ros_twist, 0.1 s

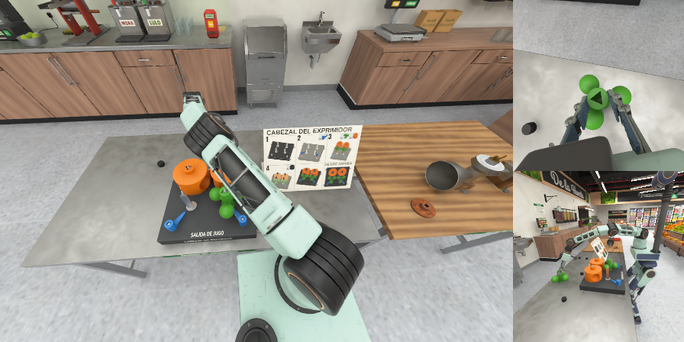R 770 345 54, 42 19 -89, 41 -91 0, 43. Base. Camera -6 125 672, 60 -8 -80, -13 -99 0

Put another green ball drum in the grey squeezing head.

twist: {linear: {x: 0.001, y: -0.008, z: 0.010}, angular: {x: 0.00, y: 0.00, z: 0.00}}
gripper: {position: 0.033}
cmd_vel: {linear: {x: 0.000, y: 0.000}, angular: {z: 0.00}}
